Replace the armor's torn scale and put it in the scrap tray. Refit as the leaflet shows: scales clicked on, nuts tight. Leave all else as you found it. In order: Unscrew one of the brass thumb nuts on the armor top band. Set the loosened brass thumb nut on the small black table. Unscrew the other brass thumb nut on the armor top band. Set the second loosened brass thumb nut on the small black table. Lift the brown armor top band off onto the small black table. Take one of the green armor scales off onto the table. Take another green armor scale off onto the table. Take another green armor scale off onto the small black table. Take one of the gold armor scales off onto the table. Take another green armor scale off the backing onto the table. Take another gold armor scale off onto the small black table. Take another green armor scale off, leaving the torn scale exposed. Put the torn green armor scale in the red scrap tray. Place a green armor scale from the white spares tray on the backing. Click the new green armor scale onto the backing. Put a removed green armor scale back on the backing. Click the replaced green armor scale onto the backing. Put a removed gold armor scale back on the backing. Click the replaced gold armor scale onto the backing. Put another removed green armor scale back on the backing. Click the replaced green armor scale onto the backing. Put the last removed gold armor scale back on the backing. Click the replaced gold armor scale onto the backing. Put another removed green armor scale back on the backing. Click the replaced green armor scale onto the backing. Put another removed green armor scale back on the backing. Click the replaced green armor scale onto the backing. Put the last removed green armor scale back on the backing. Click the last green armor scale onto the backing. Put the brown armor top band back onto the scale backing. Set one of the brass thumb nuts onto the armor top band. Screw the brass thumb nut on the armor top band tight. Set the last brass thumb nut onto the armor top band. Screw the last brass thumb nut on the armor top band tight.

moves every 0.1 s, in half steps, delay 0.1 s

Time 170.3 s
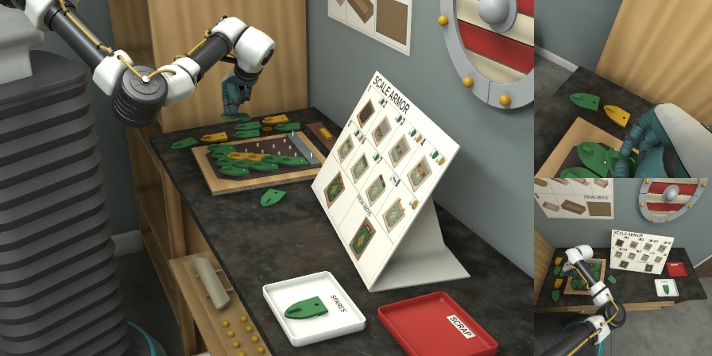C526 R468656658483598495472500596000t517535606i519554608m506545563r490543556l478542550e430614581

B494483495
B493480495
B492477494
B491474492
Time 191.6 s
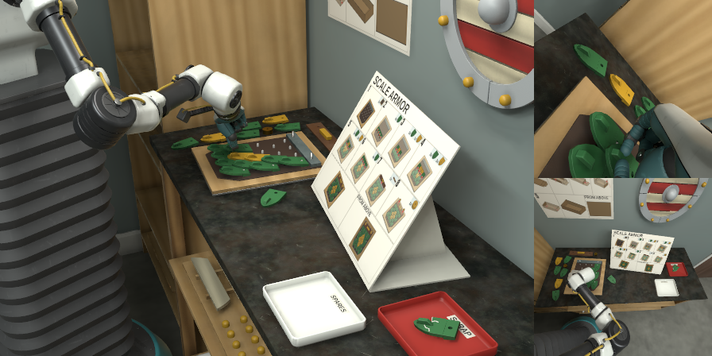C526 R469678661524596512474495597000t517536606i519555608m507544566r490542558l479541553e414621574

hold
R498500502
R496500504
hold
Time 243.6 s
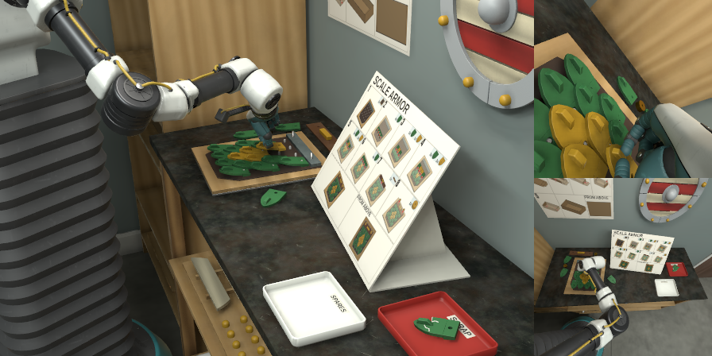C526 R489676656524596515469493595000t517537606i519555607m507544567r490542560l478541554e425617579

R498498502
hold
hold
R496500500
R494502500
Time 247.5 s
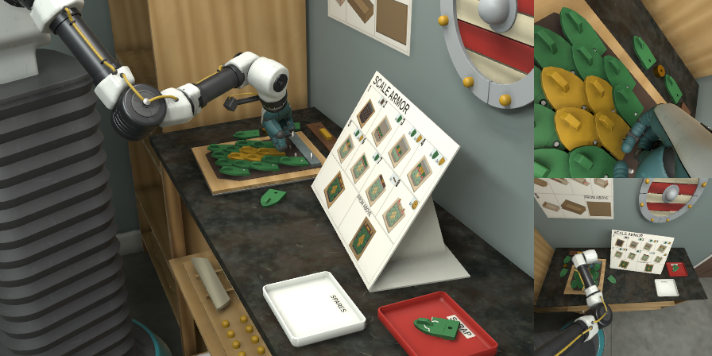C526 R499679652531593482479525594002t518534607i518560608m507544574r490540566l478540559e425628596

R498512500
R498514498i500501501
R498518496
R498518496
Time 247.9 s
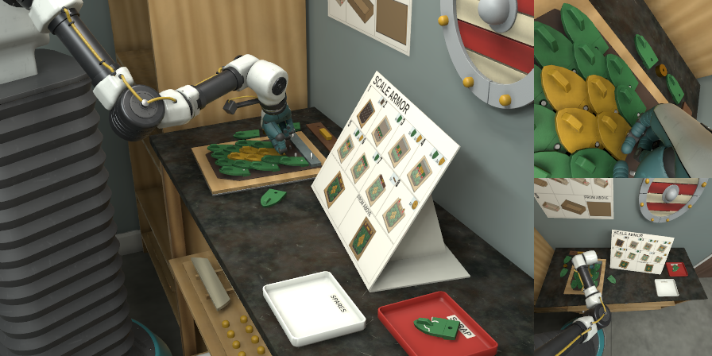C526 R499680652532593483479524595001t518534607i519558606m507544574r490540566l479539560e425628597

R498518496i499503503
Ri499504504
R498512494
R498500494i499505505
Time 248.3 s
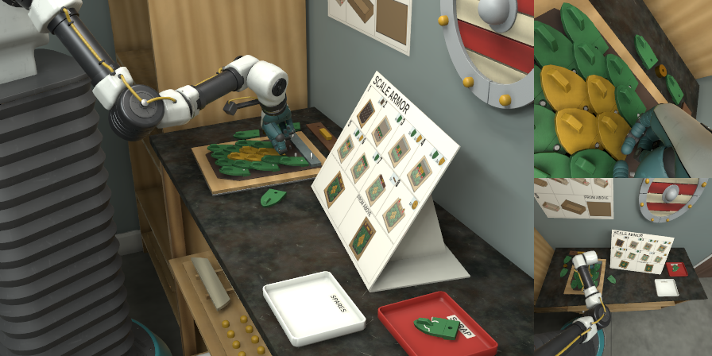C526 R499680652532593484479524595001t518534607i519557606m507544574r490540566l479539560e425628597

R498484496
R498468498i499504504
R498462502i500502501
Ri500499498
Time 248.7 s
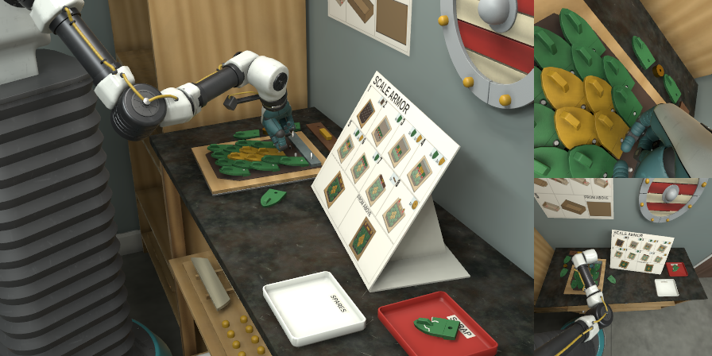C526 R499676651531593482479525595004t518534607i518562611m507544574r490540566l479539560e425627595

Ri501498497
Ri500498498
hold
R498494502
R500486512502500500500
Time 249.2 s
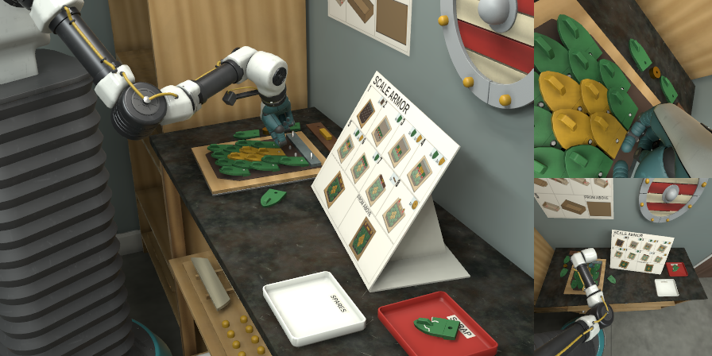C526 R499675652531593482479525594003t518534607i518560608m507544574r490540566l479539560e426626594

R500478528506502498500
R498482556510504494500
R498490580514506492500
R498498596518506490500
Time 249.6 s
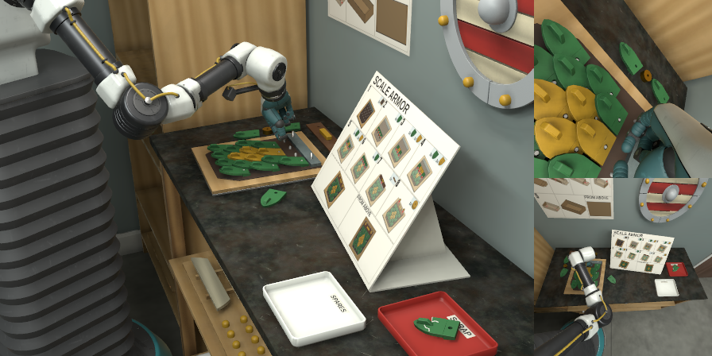C526 R499672657533593485481522596003t518534607i518560608m507544574r490540566l479539560e426627597

R500502600518508490500
R500506600518508488500
R500508600518508488500
R500510598518506488500
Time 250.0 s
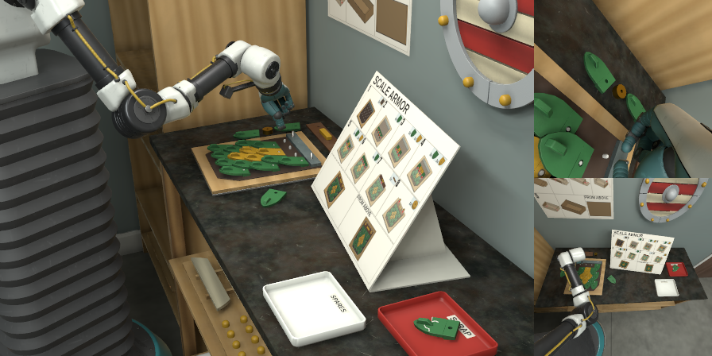C526 R500673680539592496488510599003t518534607i518560608m507544574r490540566l479539560e420636618

R498512598516506488500
R498518594516506488500
R498520588516506488500
R498520568512506490500
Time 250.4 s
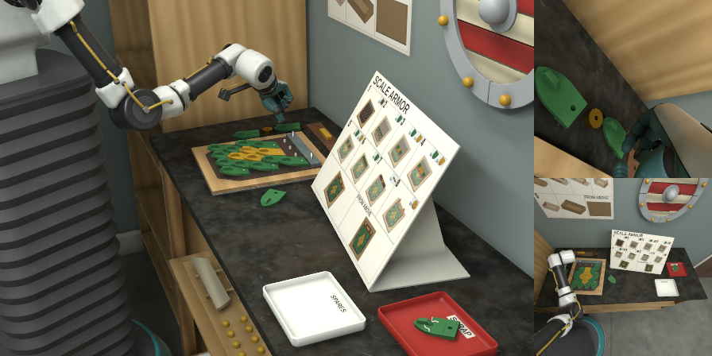C526 R500676698545589504492500600003t518534607i518560608m507544574r490540566l479539560e416638630

R498518548508504492500
R498512524
hold
hold
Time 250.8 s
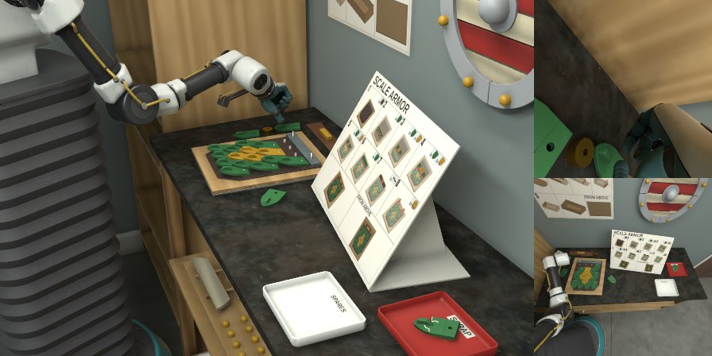C526 R501680709549587508495494600003t518534607i518560608m507544574r490540566l479539560e413638639

hold
hold
hold
R496496498
hold
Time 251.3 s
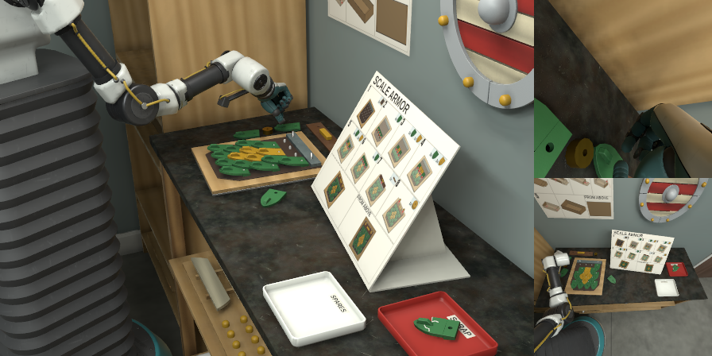C526 R501680709550586508494494600003t518534607i518560608m507544574r490540566l479539560e413638639

hold
hold
R498506500502502500500
R496514500502504500500
R496520500
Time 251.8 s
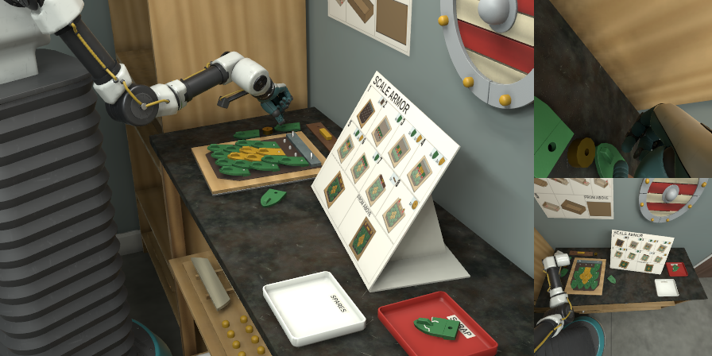C526 R500682708550586508496493600003t518534607i518560608m507544574r490540566l479539560e413638639

R496516500
R498512500
R498506500
hold
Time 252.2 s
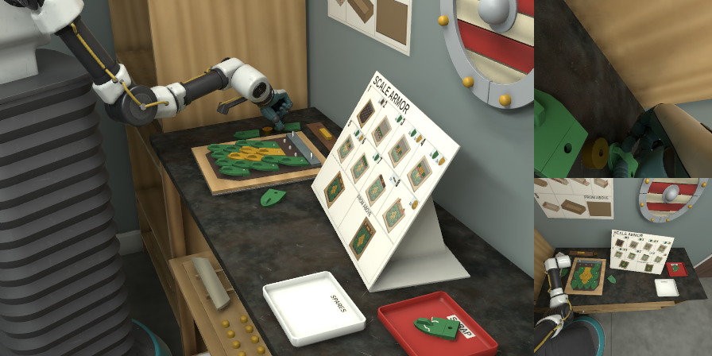C526 R500685708550586508496493600002t518534606i518560608m507544574r490540566l479539560e412639639

hold
Rt500503500i501495500
hold
Ri501494500
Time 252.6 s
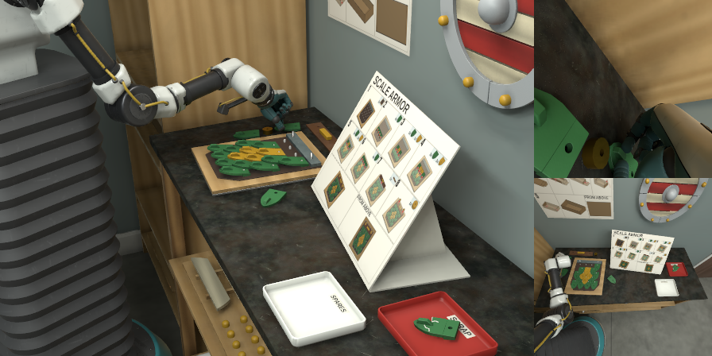C526 R500685708550586508496493600000t517536606i518559608m507544574r490540566l479539560e413638639

Rt500499500i500501499
Rt500500499i500498499r500501499l500500499
Rt501503497i501496497m500500497r500500497l500500498
Rt501504497i501493497l501500497
Ri501494497m500500497r500500497l501501497
